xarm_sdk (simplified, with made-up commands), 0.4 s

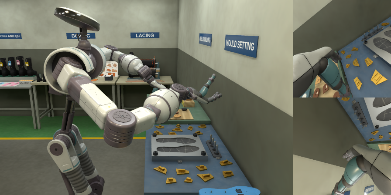R 801 -85 1247, 79 34 52, 36 43 -83, 119, tips 21 -14 152, 30 130 154, 6 130 155. L 512 364 1027, 0 1 -100, -100 -1 0, 119, tips 21 14 152, 30 -130 154, 6 -130 154. Base. Camera 439 -1426 1547, -2 97 -26, 100 1 -1
right.set_servo_cartesian([801.2, -85.2, 1246.6, -58.0, 12.5, -59.2])
right.set_gripper_position(850)
right.move_thumb(21.4, -13.6, 151.9)
right.move_index(29.9, 129.6, 153.6)
right.move_middle(5.8, 130.3, 154.5)
left.set_servo_cartesian([512.3, 363.9, 1027.4, -179.8, 0.3, -89.3])
left.set_gripper_position(850)
left.move_thumb(21.4, 13.5, 151.9)
left.move_index(29.9, -129.6, 153.6)
left.move_middle(5.8, -130.1, 154.5)
base.move(0.0, 0.0, 0.0)

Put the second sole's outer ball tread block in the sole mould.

right.set_servo_cartesian([786.5, -194.8, 1093.0, -89.6, 32.0, -92.5])
right.move_thumb(21.2, -13.5, 151.9)
right.move_index(30.0, 129.5, 153.6)
right.move_middle(5.7, 130.2, 154.5)
left.set_servo_cartesian([512.2, 364.0, 1027.6, -179.9, 0.4, -89.3])
base.move(-0.1, 0.1, 0.0)
